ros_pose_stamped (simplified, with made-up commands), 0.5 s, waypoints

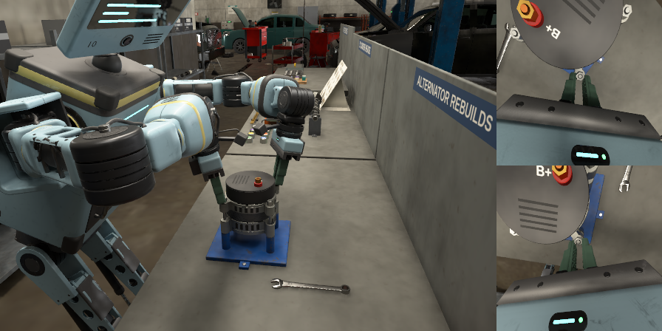R 398 -128 1001, 20 6 -98, 33 -94 1, 12. L 532 -14 1000, -19 -7 -98, -33 94 0, 14. Base. Camera 568 -885 1397, -12 92 -38, 99 12 -2
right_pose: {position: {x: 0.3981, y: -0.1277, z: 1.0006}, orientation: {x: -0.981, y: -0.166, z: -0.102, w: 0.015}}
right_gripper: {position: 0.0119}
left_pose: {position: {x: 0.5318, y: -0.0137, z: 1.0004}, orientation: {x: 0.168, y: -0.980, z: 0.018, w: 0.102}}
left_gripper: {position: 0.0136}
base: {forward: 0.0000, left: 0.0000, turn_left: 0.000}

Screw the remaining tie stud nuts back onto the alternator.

right_pose: {position: {x: 0.3985, y: -0.1231, z: 1.0004}, orientation: {x: -0.990, y: 0.092, z: -0.105, w: -0.011}}
right_gripper: {position: 0.0219}
left_pose: {position: {x: 0.5311, y: -0.0179, z: 1.0003}, orientation: {x: -0.089, y: -0.991, z: -0.010, w: 0.102}}
left_gripper: {position: 0.0286}
